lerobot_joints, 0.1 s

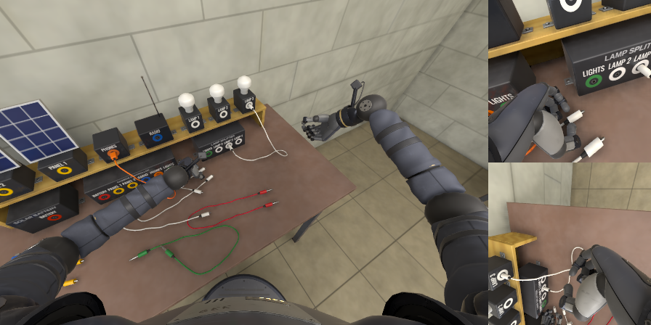R joints 47 41 -38 75 83 -69 105, 653 -208 187, 21 94 -25, 27 -31 -91, 7, tips 17 31 106, 18 63 108, 7 44 74, -10 40 66, -21 39 60. L joints 26 37 -52 97 6 -59 98, 572 185 5, 23 -35 -91, -83 -55 0, 11, tips 17 -28 106, 18 -65 108, 6 -44 74, -10 -40 66, -21 -39 60. Torso joints 772. Base. Head 0 53. Camera 125 0 655, 61 0 -80, 0 -100 0
{"right_j1.pos": 46.9, "right_j2.pos": 40.8, "right_j3.pos": -37.8, "right_j4.pos": 75.5, "right_j5.pos": 82.9, "right_j6.pos": -69.3, "right_j7.pos": 105.0, "right_grip.pos": 8, "right_thumb_x.pos": 17.4, "right_thumb_y.pos": 30.9, "right_thumb_z.pos": 105.9, "right_index_x.pos": 17.8, "right_index_y.pos": 62.5, "right_index_z.pos": 107.7, "right_middle_x.pos": 6.7, "right_middle_y.pos": 43.6, "right_middle_z.pos": 73.8, "right_ring_x.pos": -9.8, "right_ring_y.pos": 40.0, "right_ring_z.pos": 66.0, "right_little_x.pos": -21.1, "right_little_y.pos": 38.8, "right_little_z.pos": 59.5, "left_j1.pos": 25.9, "left_j2.pos": 37.2, "left_j3.pos": -51.9, "left_j4.pos": 96.8, "left_j5.pos": 6.1, "left_j6.pos": -59.2, "left_j7.pos": 97.8, "left_grip.pos": 12, "left_thumb_x.pos": 17.3, "left_thumb_y.pos": -28.3, "left_thumb_z.pos": 106.4, "left_index_x.pos": 17.9, "left_index_y.pos": -65.5, "left_index_z.pos": 108.0, "left_middle_x.pos": 6.0, "left_middle_y.pos": -43.6, "left_middle_z.pos": 74.3, "left_ring_x.pos": -9.8, "left_ring_y.pos": -40.4, "left_ring_z.pos": 66.0, "left_little_x.pos": -21.4, "left_little_y.pos": -39.0, "left_little_z.pos": 59.6, "t1.pos": 771.8, "forward.pos": 0.0, "left.pos": 0.0, "turn_left.pos": 0.0, "pan.pos": 0.0, "tilt.pos": 52.7}

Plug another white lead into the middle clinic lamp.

{"right_j1.pos": 46.9, "right_j2.pos": 40.8, "right_j3.pos": -37.8, "right_j4.pos": 75.5, "right_j5.pos": 82.9, "right_j6.pos": -69.3, "right_j7.pos": 105.0, "right_grip.pos": 8, "right_thumb_x.pos": 17.5, "right_thumb_y.pos": 30.8, "right_thumb_z.pos": 105.9, "right_index_x.pos": 17.7, "right_index_y.pos": 62.3, "right_index_z.pos": 107.6, "right_middle_x.pos": 6.6, "right_middle_y.pos": 43.7, "right_middle_z.pos": 73.3, "right_ring_x.pos": -9.8, "right_ring_y.pos": 39.9, "right_ring_z.pos": 66.0, "right_little_x.pos": -20.7, "right_little_y.pos": 38.6, "right_little_z.pos": 59.8, "left_j1.pos": 25.7, "left_j2.pos": 36.3, "left_j3.pos": -52.0, "left_j4.pos": 95.2, "left_j5.pos": 5.2, "left_j6.pos": -58.2, "left_j7.pos": 98.0, "left_grip.pos": 12, "left_thumb_x.pos": 17.5, "left_thumb_y.pos": -27.5, "left_thumb_z.pos": 106.4, "left_index_x.pos": 17.4, "left_index_y.pos": -64.9, "left_index_z.pos": 107.6, "left_middle_x.pos": 6.1, "left_middle_y.pos": -43.6, "left_middle_z.pos": 73.9, "left_ring_x.pos": -9.9, "left_ring_y.pos": -40.7, "left_ring_z.pos": 66.0, "left_little_x.pos": -21.2, "left_little_y.pos": -39.0, "left_little_z.pos": 59.9, "t1.pos": 771.8, "forward.pos": 0.0, "left.pos": 0.0, "turn_left.pos": 0.0, "pan.pos": 0.0, "tilt.pos": 52.7}
